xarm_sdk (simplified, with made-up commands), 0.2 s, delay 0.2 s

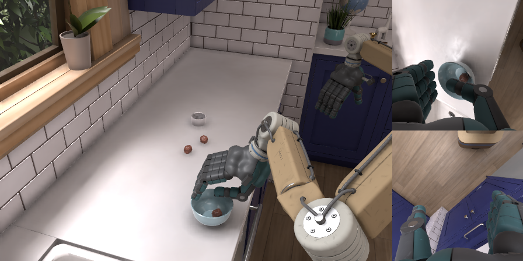R 662 -241 47, 0 0 -100, 0 100 0, 156, tips 0 -96 181, 43 93 184, 14 93 184, -14 93 184, -43 93 184. L 361 528 79, 29 38 -88, -54 -69 -48, 30, tips 0 -13 164, 43 -68 184, 14 -68 184, -14 -68 184, -43 -68 184. Camera -305 955 787, 75 -39 -53, -45 -89 1
right.set_servo_cartesian([661.8, -241.1, 47.4, -179.8, -0.1, -180.0])
right.set_gripper_position(850)
right.move_thumb(0.0, -95.8, 180.6)
right.move_index(42.7, 92.9, 183.7)
right.move_middle(14.2, 92.8, 183.7)
right.move_ring(-14.2, 92.9, 183.7)
right.move_little(-42.7, 92.9, 183.7)
left.set_servo_cartesian([361.2, 528.2, 78.7, -151.4, 0.0, -37.7])
left.set_gripper_position(161)
left.move_thumb(0.0, -12.9, 164.1)
left.move_index(42.7, -68.3, 183.5)
left.move_middle(14.2, -68.3, 183.5)
left.move_ring(-14.2, -68.3, 183.5)
left.move_little(-42.7, -68.3, 183.5)

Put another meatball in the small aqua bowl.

right.set_servo_cartesian([662.6, -241.1, 46.9, -179.9, -0.1, -180.0])
left.set_servo_cartesian([433.7, 497.3, 89.0, -152.4, -0.1, -48.1])
left.move_thumb(0.0, -13.5, 164.0)
left.move_index(42.7, -67.8, 183.7)
left.move_middle(14.2, -67.8, 183.7)
left.move_ring(-14.2, -67.8, 183.7)
left.move_little(-42.7, -67.8, 183.7)
